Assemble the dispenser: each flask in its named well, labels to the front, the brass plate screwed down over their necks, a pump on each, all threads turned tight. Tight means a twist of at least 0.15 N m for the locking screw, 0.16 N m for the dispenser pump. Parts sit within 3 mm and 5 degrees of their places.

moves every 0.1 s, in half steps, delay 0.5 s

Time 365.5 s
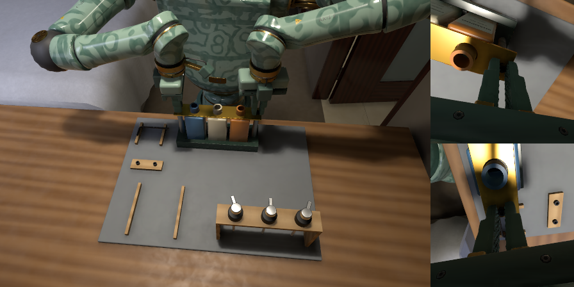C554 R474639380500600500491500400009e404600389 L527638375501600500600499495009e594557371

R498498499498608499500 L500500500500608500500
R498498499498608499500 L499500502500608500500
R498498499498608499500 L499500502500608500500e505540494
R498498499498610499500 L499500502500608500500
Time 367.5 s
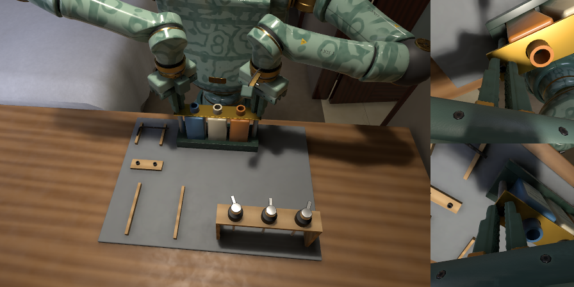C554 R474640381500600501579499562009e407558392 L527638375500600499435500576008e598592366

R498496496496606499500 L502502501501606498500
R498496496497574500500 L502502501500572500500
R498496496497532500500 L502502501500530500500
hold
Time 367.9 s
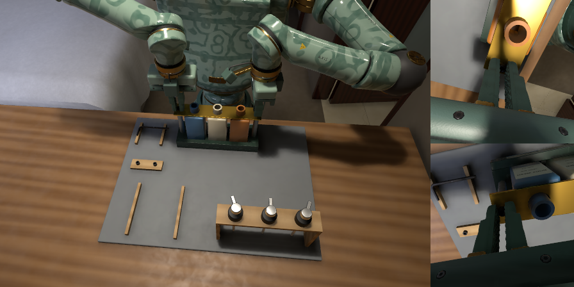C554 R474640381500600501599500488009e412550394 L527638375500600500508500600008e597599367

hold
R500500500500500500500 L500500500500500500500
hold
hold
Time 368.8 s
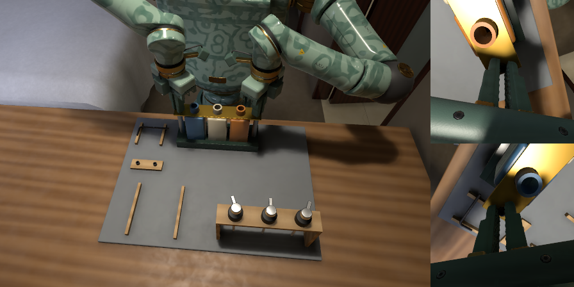C554 R474640381501600501572500431009e418541397 L527638375499600500566501575008e595607368

L500498503500498500500
R500498500499470502500 L502500501501470498500
R498496499498424503500 L502500501501424498500
R498498499500394503500 L500500500500394500500
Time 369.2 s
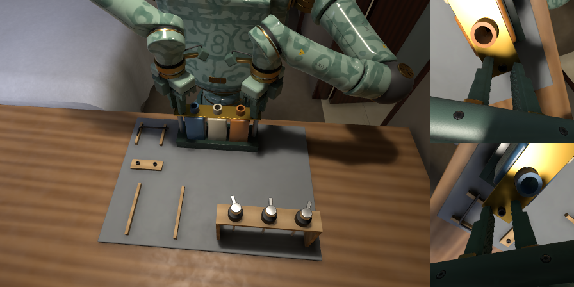C554 R474640381501600501573500431022e418542397 L527638375499600500566501575022e595607368

R498500499500384503500 L499498502500386500500
R500500500500384503500 L499498502500384500500e505466496
R500500503500384503500 L500498500500384500500
R500500503502384504500 L502500501499384502500
R499500502502384504500 L500498500499384502500
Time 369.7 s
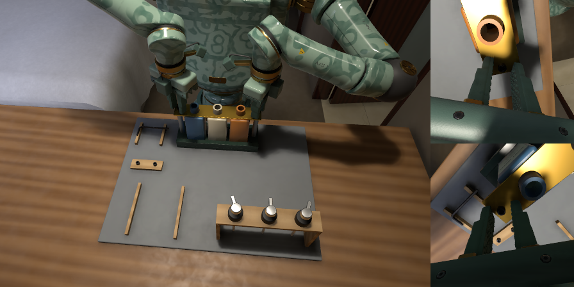C554 R474640380500600500588500452022e416544396 L527639375500600500545500589022e596604367

R500498500502386501500 L499498502500384500500
R502500501502386501500 L499498502500386500500
R500500503500384503500 L500500503500386500500
R500500503500384503500 L502498501500384500500
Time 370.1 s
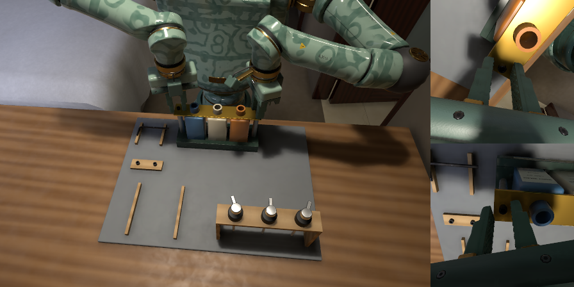C554 R474640380500600500594500534022e409554393 L527639375500600500463500593022e597596367

R502500501500384503500 L500498500502384501500e503470502
R500500500502384501500 L500498500500384500500
R500500500502384501500 L500500500500384500500
R499500502500386503500 L499498502500384500500
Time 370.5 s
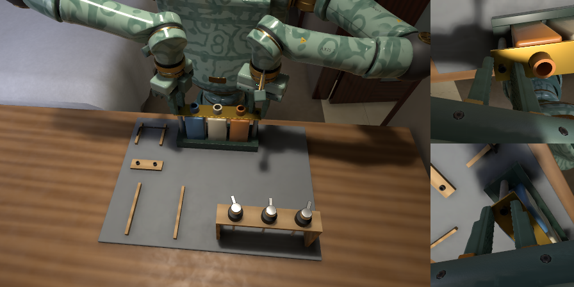C554 R473639380500600500537500593022e406563391 L527639375500600500406500534022e598588367

R500500503500384503500 L499498502500386500500
R500500503502384501500 L502498501500386500500
R502500501502384501500e498548496 L502500501500384500500
R502500501500384500500 L499500502500384500500
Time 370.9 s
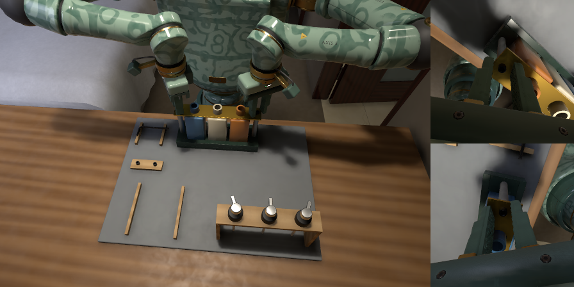C554 R474639380500600500455500589022e404571390 L527639375500600500413500451022e599581367

R500500500500384500500 L499498502500384500500
R499498502500386503500 L499498502500384500500
R500500503500386503500 L500498503500384503500e497472508
R502500501502384501500 L502498501499384502500
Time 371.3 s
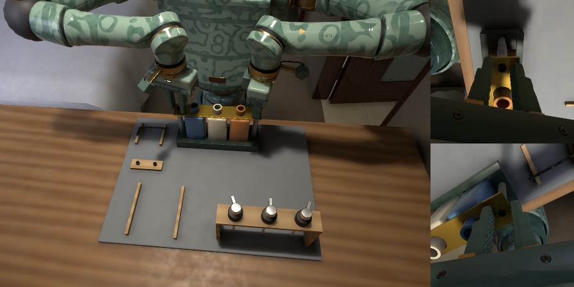C554 R473640380500600500403500525022e402580389 L527639375500600500478500402022e598573368

R502500501502384501500e506550502 L500498500500384500500
R500500503500384500500 L499500502500386500500
R500500503500384500500 L499500502502386501500
R499500502500384503500 L502498501502386501500
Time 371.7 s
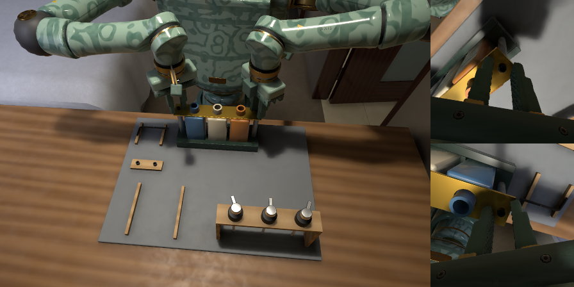C554 R473639380500600500417500444022e402589389 L527639375501600500559500419022e596565369

R500500500500414503500 L500498500500414500500
R502500501500460500500 L500498500500458500500
hold
hold
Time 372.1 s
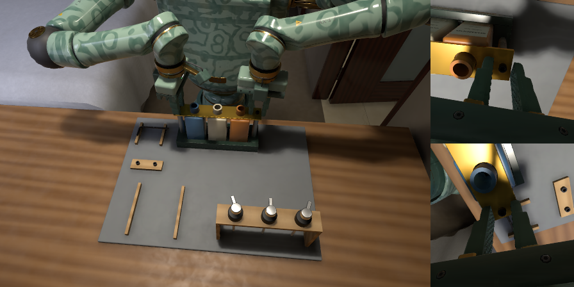C554 R474639380500600500487500401022e404599389 L527639375500600500600500491022e594558370

hold
hold
R500498500500500500478 L500498503498502499478
hold
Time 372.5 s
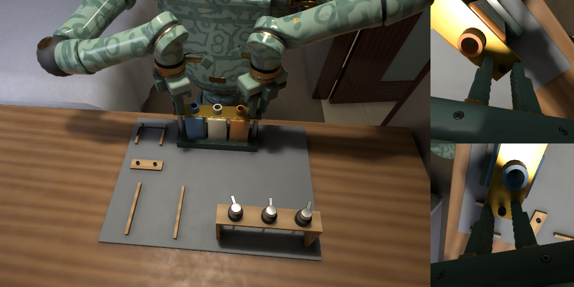C554 R474640380500600500546500411022e405604390 L527638375500600500587500549022e592553372

hold
hold
R500498500500508500500 L500500500500506500500
R500498500500544500500 L500500500500544500500
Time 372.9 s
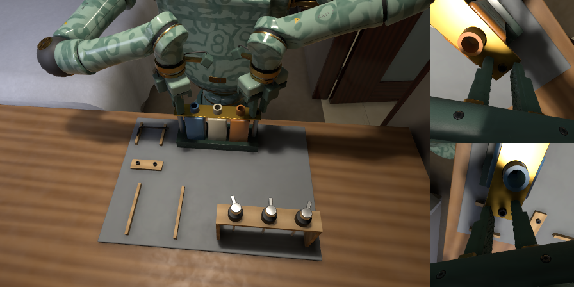C554 R474640380500600500545500411019e405604390 L527638375500600501587500549022e592553372

R500498500500584500500e492474497 L500500500500584500500
R500498500498604499500 L500500500500604500500
R500498500498608499500 L500500500500608500500
R498498499498608499500 L500500500500608500500
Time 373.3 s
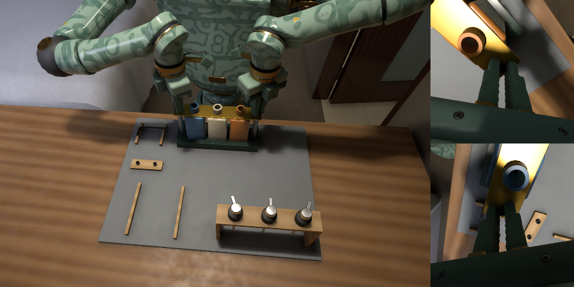C554 R474640380500600500545500411009e405604390 L527638375500600500588500548009e592553372

R498498499500608500500 L500500500500608500500
R498498499500608500500e496462499 L500500500500608500500e513540493
R498498499498608499500 L500500500500608500500
R498498499497608500500 L500500500500608500500
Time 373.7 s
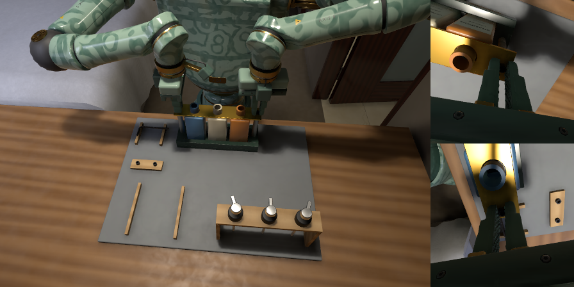C554 R474640380500600501497501400009e404599389 L527638375500600500600500500009e594557371

R498498499499608502500 L500500500500608500500
R498498499500608500500 L500500500500608500500
R498498499498608499500 L500500500500608500500
R498498499498610499500 L499500502500608500500
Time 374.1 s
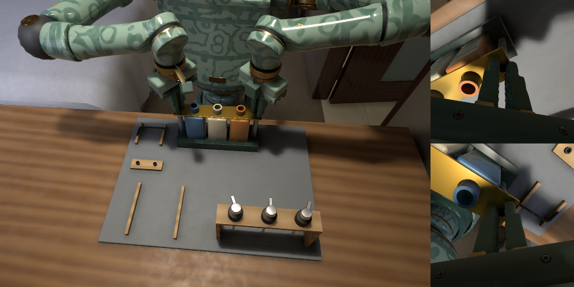C554 R474640380501600501420501439008e402591389 L527638375500600500563500423009e596565369

R498498499498610499500e503466502 L500500503500608500500
R498498499498608499500 L500500503500608500500
R498498499498608499500 L500500503500608500500
R498498499498608499500 L500500503500608500500
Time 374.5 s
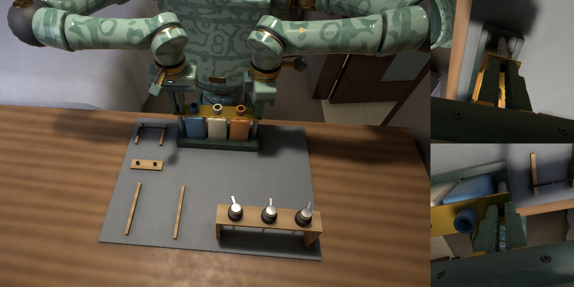C554 R474640380500600500401500514008e402582389 L527638375500600500490500401009e598572368

R500498497497608500500 L502500501500608500500
R500498497497608500500 L502500501500608500500e500538500
R500498497498608499500 L502500501500608500500
R500498497498608499500 L502500501500610500500
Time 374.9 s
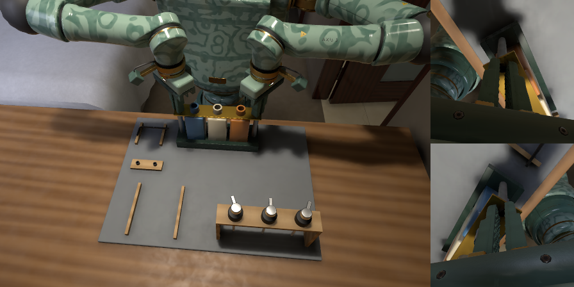C554 R474640380501600500441500580008e403575390 L527638375500600500422500437009e599578367

R498498496498608499500 L502500501500610500500
R498498496498608499500 L502500501500608500500
R498498496498608499500 L502500501498608499500
R498498496497608500500 L502500501498608499500e494538501
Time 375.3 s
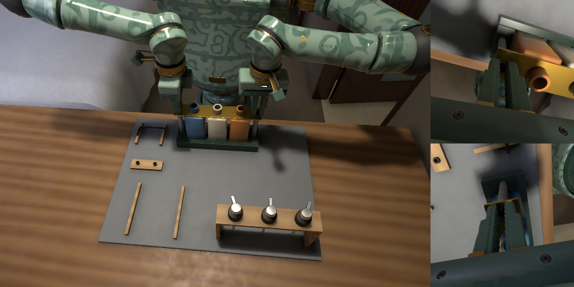C554 R474640380500600500515500599008e405566391 L527639375500600500401500511009e599585367

R498498496497608500500 L502500501501608498500
R498498496497608500500 L502500501501608498500
R498498496497610500500 L502502501501608498500
R498498496497610500500 L502502501500608500500
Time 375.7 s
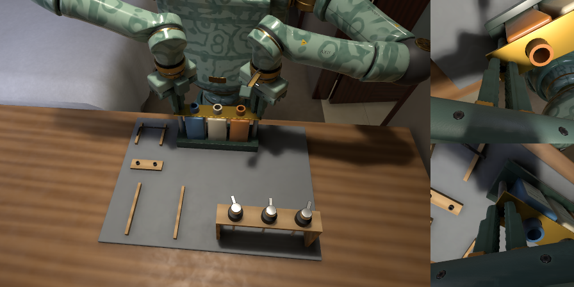C554 R474640381501600501581499559008e408558392 L527639375500600500438500579009e598592367

R496498495497600500500 L502502501500602500500e491540505
R496498495497564500500 L502502501500566500500
R496498495497524500500
hold
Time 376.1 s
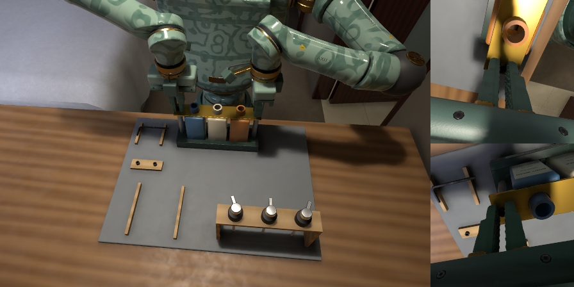C554 R474640381500600501599500484008e413549394 L527639375500600500513500599009e597600367

hold
R500500500500500500500 L500500500500500500500
hold
hold
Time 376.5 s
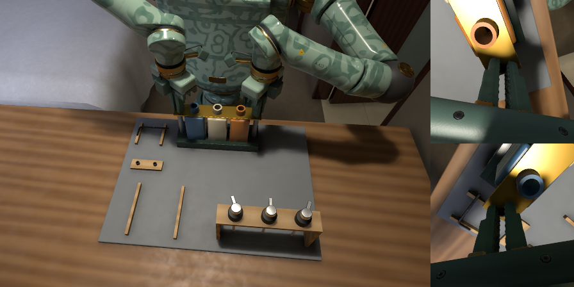C554 R474640381500600501573500432008e418542397 L527639375499600500565501576009e595607368

hold
R500500500500500500500
hold
hold
hold
R500500500500500500514 L500500500500500500513
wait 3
R499498502499488502500 L500498503500490500500
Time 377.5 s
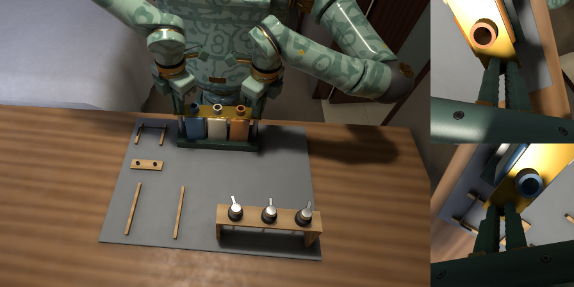C554 R474640381501600501573500431008e418541397 L527639375499600500566500575009e595607368

R498498499498446503500 L500500503501448498500
R498498496498406503500 L502500501501406498500
R498498499500388503500 L502500501500388500500
R499498502502384504500 L500498500500384500500
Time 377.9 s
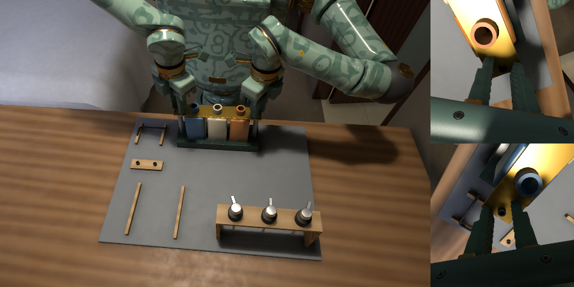C554 R474640381501600501573500431022e418541397 L527639375499600500566500575022e595607368

R500500503502384504500 L499498502500384500500e505466496
R500500500502386501500 L500498500500384500500
R500500500502386501500 L502500501500384500500
R500500500500384503500 L500498500500384500500
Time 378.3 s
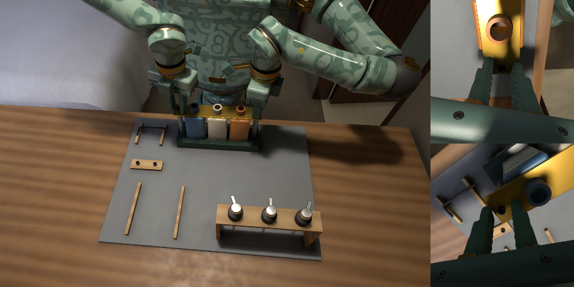C554 R474640380500600500596500471022e415545396 L527639375500600500525500597022e596603367

R500500503500384503500 L499498502500386500500
R500500503500384503500 L499498502500386500500
R499500502500384503500 L500500503500384500500
R502500501502384501500 L502498501500384500500e503472502
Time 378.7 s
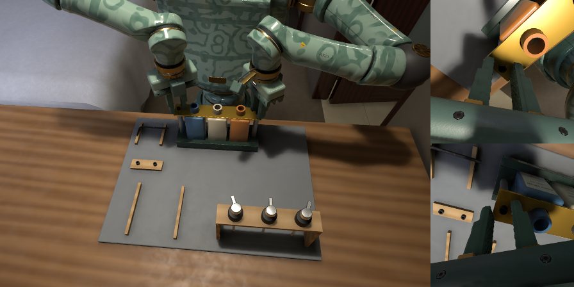C554 R473640380500600500585500552022e409554393 L527639375500600500444500583022e598595367

R502500501502384501500 L502498501500384500500
R499500502500384503500 L500500500500384500500
R499500502500386503500 L499500502500384500500
R500500503500386503500 L499498502500386500500
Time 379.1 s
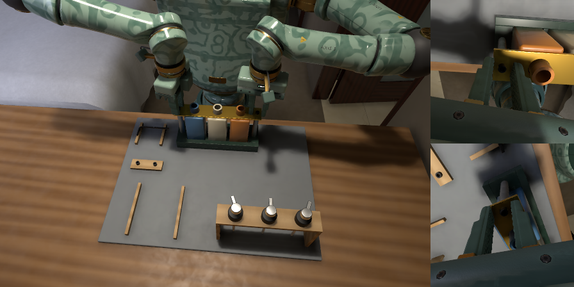C554 R473640380500600500517500599022e405563391 L527639375500600500401500513022e598587367

R502500501500384503500 L500498500500386500500
R502500501502384501500 L500498500500384500500
R502500501502384501500e497548498 L499498502500384500500
R500500503502384501500 L500498503500384500500
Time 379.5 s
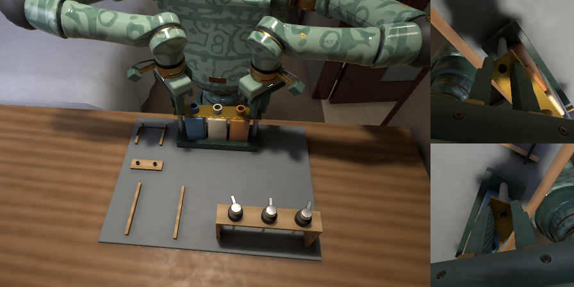C554 R473640380500600500437500578022e403572390 L527639375500600500425500434022e599580367

R500500503500384500500 L502500501500384500500
R502500501499384502500 L502500501500384500500
R499500502500384503500 L499498502500384500500
R499500502502384501500e507546500 L499498502499386502500
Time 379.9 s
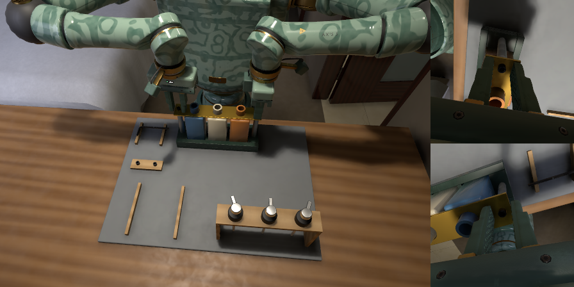C554 R474640380500600500400500505022e402580389 L527639375500600500499500400022e598572368

R500500500502384501500 L500498500500386503500
R502500501502384501500 L500500500502384501500
R502498501499386502500 L502498501500384500500
R500500503500396500500 L500498503500396500500e487474507
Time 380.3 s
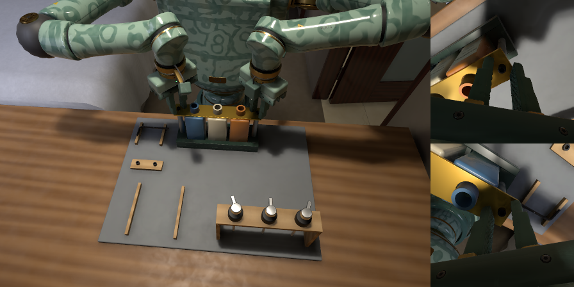C554 R474640380500600500431500428022e402590389 L527639375500600500575500434022e596565369

R500500503500436500500 L499498502500436500500
L500500500500476500500
hold
R499500502500500500500
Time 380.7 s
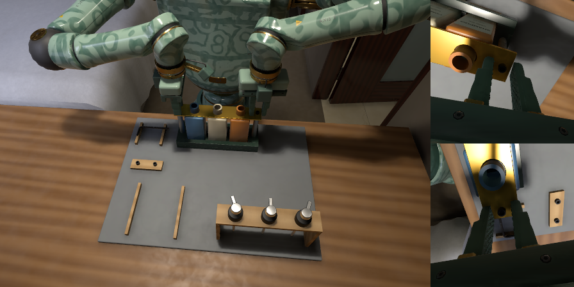C554 R474640380500600501508501400022e404599389 L527639375500600500599500512022e594557371

hold
hold
hold
R500498500500500503478 L500498503500500500478
